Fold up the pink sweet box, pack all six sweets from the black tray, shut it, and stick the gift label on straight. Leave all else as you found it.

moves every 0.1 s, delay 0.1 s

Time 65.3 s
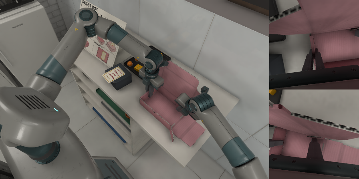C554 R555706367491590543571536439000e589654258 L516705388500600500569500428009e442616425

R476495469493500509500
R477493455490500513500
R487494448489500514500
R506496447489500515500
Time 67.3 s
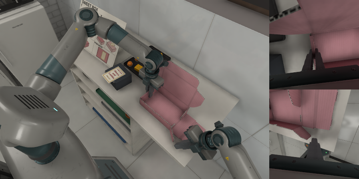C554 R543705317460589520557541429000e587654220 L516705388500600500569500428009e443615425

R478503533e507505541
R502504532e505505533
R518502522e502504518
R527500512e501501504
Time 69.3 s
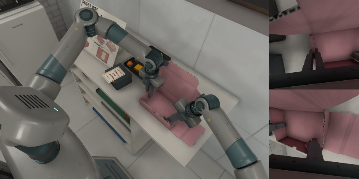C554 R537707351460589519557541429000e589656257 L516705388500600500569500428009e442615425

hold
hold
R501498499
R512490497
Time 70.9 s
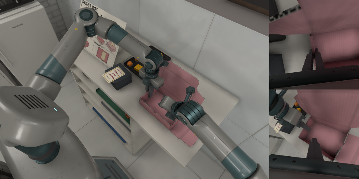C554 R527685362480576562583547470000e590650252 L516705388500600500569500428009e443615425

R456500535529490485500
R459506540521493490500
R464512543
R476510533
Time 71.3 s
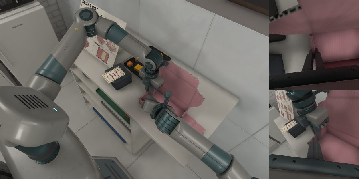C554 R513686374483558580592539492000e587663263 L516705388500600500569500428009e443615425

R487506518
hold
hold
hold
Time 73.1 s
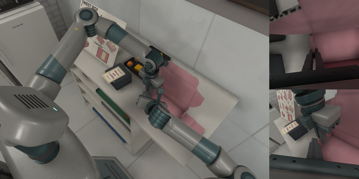C554 R509690381483556581592538493000e583670273 L516705388500600500569500428009e443615425

R500514499e498510496
R500516500 L500504500
R499516500
hold
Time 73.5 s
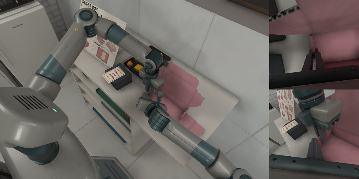C554 R509692381483554582592539494000e583672271 L516705388500600500569500428009e443616425

hold
R499515500496500499500 L500502500500500500507
hold
hold
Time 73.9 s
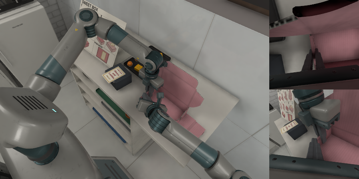C554 R509693381482553583592539495000e583673270 L516706388500600500569500428009e443616425

hold
hold
hold
R499506500 L500501500500500500490
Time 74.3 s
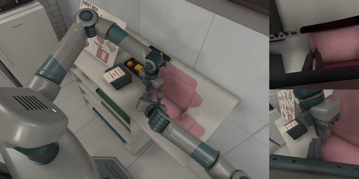C554 R509693381482553583592539495000e583673270 L516706388500600500569500428009e443616425

R499498500
R499489501
R501482498
R514481484494502501500
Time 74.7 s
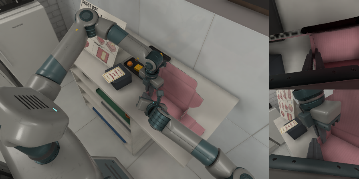C554 R509692381483556581592538493000e583671272 L516706389500600500569500428009e443616425

R528488466490504504500
R540494455487506506500 L499501499
R544497450486506507500
R545498450485507507500
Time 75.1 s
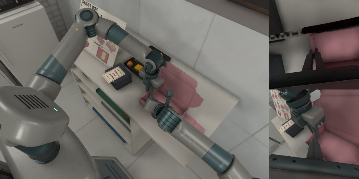C554 R519688370484563576590541485000e587662263 L516706389500600500569500428009e443616425

R546498451485506507500e505473439
R547500454485506507500e502477442
R549502456485506507500e499479445
R550503458485507506500e497487453
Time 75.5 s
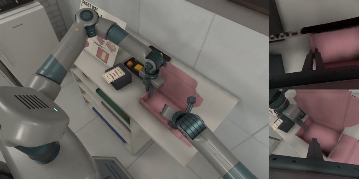C554 R535688354483574565584545471000e590653242 L516706388500600500569500428009e443616425

R550503459485507506500e496489457
R550504459485506506500e494492463 Le501499499
R551504459485506507500e494493469
R551507461485506507500e495494474
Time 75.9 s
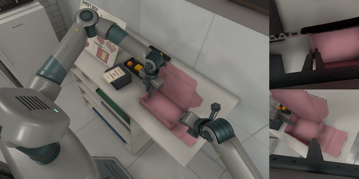C554 R552689340482583553578545457000e588649226 L516706388500600500569500428009e443616425

R551511463485507506500
R551515466485507506500
R550518468485507506500
R542530473485506506500
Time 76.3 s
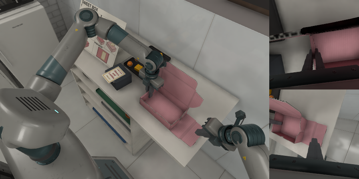C554 R570693327478589540571543443000e586648217 L516706388500600500569500428009e443616424

R531537479486506506500
R517530487490504504500
R507517494494503501500
hold
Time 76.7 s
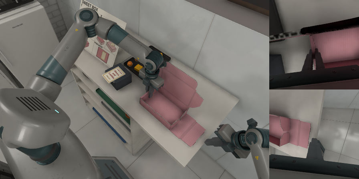C554 R581703320473592528564539433000e586650217 L516706388500600500569500428009e443616424

hold
hold
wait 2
R499498501
hold
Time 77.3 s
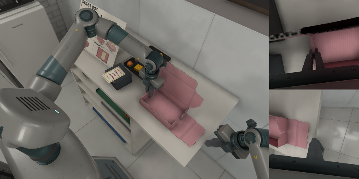C554 R581704320474593527564537432000e586651218 L516706388500600500569500428009e443616424

hold
R499499501
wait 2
R499500500501500501540 L498501500497500497500
R499500500501500501540 L498501501495500495500
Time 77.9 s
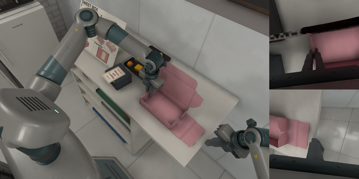C554 R581704320474593527564537432000e587651218 L516706388500600500569500428009e443616424

R499500500501500501529 L498501501493500493500
R498500501502499501500 L498501501492500492500
R499501501 L498501501493500493500
R498501502502500502500 L498501501495500495500
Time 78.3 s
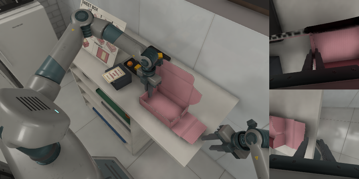C554 R581705320473592528563539433045e586651218 L516706389508599492568489428009e436618428

R489500511 L498501501497500497500
R480499520502500502500
R478498521503500502500
R484496516504500503500
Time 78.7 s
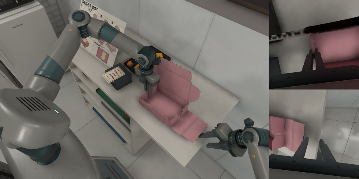C554 R577705325471591530562542434045e587652219 L516706389511599488568484428009e432621430

R488494511505500505500 L500501498503500503500
R487492511506500506500 L502501496506500505500
R484489515506500506500 L503501495508500507500
R481486518507500506500 L503501495507500507500
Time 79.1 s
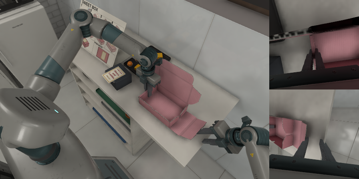C554 R574703328466587536560549437044e587653220 L515706389505600494569492428009e435619428

R479487520509500508500 L501501497505500505500
R478490521511500510500
R477494523513500512500
R476496524514500513500e499515502
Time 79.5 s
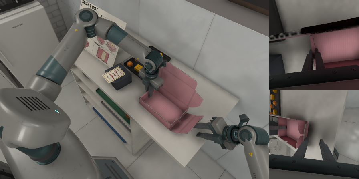C554 R567699335458579544554561443044e587655221 L516706389500600500569500428009e442616425

R476495524514500513500 Le503501499
R477494524513500512500
R477492523509500509500
R477490523504500504500
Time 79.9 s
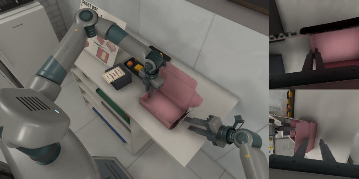C554 R559698343447564556544577453044e586660221 L516706389500600500569500428009e442616425

R477489522498500498500
R478489521492500492500
R483493516488500488500
R487497512485499485500
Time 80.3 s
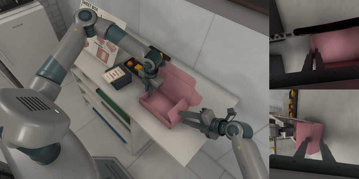C554 R553694350449568553546574451044e588660228 L516706389501600499569499428009e441616425

R493502506483500484500
R496504504483500483500
R497504502483500483500
R498505502482500483500
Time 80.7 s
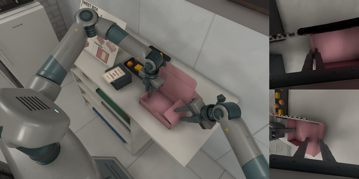C554 R550695353465586537559551438045e590649245 L516706389500600500569501428009e443616424

R498507501483500484500
R499508501483500484500e495474546
R499510500484500485500e493476545
R500510500484500484500e492479544
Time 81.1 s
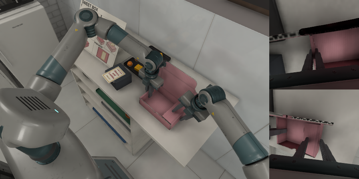C554 R550698353481596519567527430045e589640260 L516706389500600500569500428009e442616424

R500514500484500484500
R500517499485500484500
R503518496489500489500
R505516493
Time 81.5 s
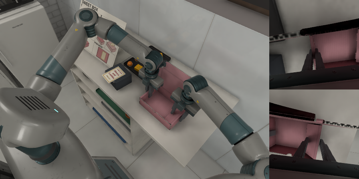C554 R550702353496600504569505428045e586636271 L516706389500600500569500428009e443616424

R506511493
hold
hold
hold
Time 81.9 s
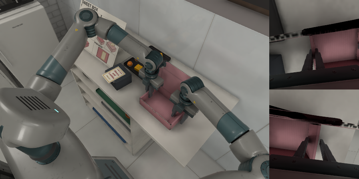C554 R551705352499600501569501428045e586637274 L516706389500600500569500428009e442616425

hold
R501500498499500499460 L500501499500500500515
R503500496499500499460 L500501499500500500513
R503499496500500499460
R503498496500500500490 L499497500
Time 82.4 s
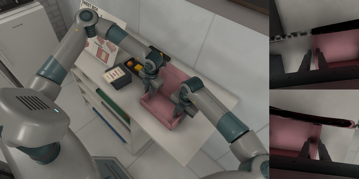C554 R552705351500600500569500428024e586637273 L516706388500600500569500428022e443616425

R501497497500500499490 L499484500
R500497498499500499491 L499469500
R499497499499500499491 L499455500e494477494
R499498499499500499492 L499450499
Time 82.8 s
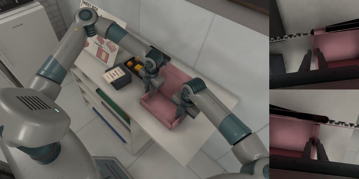C554 R552705350499600501569501428017e586637272 L516702389500600500569500428022e442614424

R499499499499500499492 L499462499
R500499500499500499493 L499479499
R500499500499500499495
R500499500500500499495
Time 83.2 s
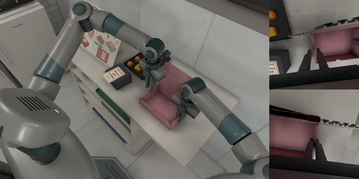C554 R552704350499600500569501428009e586637272 L516689388500600500569500428022e439607423

hold
R499499499500500500500
hold
R499499500500500500507 L500499496500501498497
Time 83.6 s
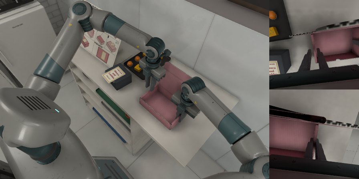C554 R553704350500600500569500428009e586637272 L516689389500600500569500428022e439607422

R499499500 L504494483500505489500
L508489468501510478500
L512486457501515471497
L516487452501516468500e479502509
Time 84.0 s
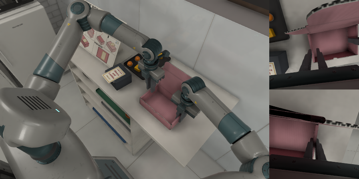C554 R553705350500600500569500428009e586637273 L518688384511599500565493424019e436606423

L520491451500517467497
L524495452500517467500
L525498452499518467497
L526499453500518466500
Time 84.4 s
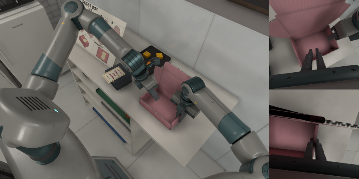C554 R552704350500600500569500428009e586637273 L524684368546589496543474413013e431608426

L527501454500518466497
L530503455499516468500
L536508458499512476497e530564500
L541514462
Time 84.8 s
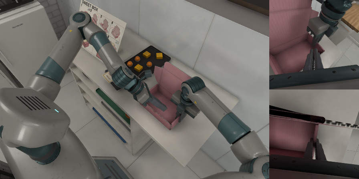C554 R552704350500600500569500428009e586637273 L534685353574565484512464408004e434626431

R499500499 L533517474
R499501499 L518518486
R499502499 L505517496
R499503500 L500516500
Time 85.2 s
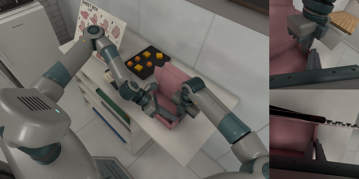C554 R553705350500600500569500428009e586637273 L545690343580556479502462407000e446639428

R499504500 L499514500
R499504500500500501507 L499517500
L499517500
hold
